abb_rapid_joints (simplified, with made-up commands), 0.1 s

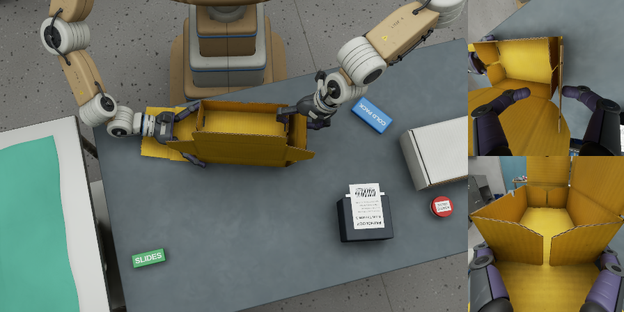R joints 39 29 -57 64 -45 35 108, 413 -63 22, 9 97 -23, 100 -10 -1, 126, tips 0 -87 138, 0 90 136. L joints 104 33 -105 97 -61 15 61, 433 163 145, 5 -34 -94, 11 94 -33, 46, tips 0 32 130, 0 -31 130. Torso joints 515. Base. Camera 789 0 1280, -24 1 -97, 3 100 0
T_ROB_R: MoveAbsJ [38.7,29.3,-57.2,63.9,-45.0,35.1,108.1], v10, fine, tool0;
T_ROB_R: g_MoveTo 126.1;
T_ROB_R: Set_thumb [0.0,-87.0,137.8];
T_ROB_R: Set_index [0.0,90.1,136.3];
T_ROB_L: MoveAbsJ [104.0,33.5,-104.9,97.1,-61.4,15.3,61.2], v10, fine, tool0;
T_ROB_L: g_MoveTo 46.4;
T_ROB_L: Set_thumb [0.0,31.6,129.9];
T_ROB_L: Set_index [0.0,-31.4,130.5];
Set_torso [514.6];
Set_base [0.0,0.0,0.0];

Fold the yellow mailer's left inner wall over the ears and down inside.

T_ROB_R: MoveAbsJ [38.7,29.2,-57.2,63.8,-45.0,35.2,108.0], v10, fine, tool0;
T_ROB_R: Set_thumb [0.0,-81.0,141.8];
T_ROB_R: Set_index [0.0,80.0,141.3];
T_ROB_L: MoveAbsJ [107.1,39.3,-105.8,95.5,-64.5,19.7,54.1], v300, fine, tool0;
T_ROB_L: g_MoveTo 45.2;
T_ROB_L: Set_thumb [0.0,30.1,130.1];
Set_base [0.1,0.1,0.0];
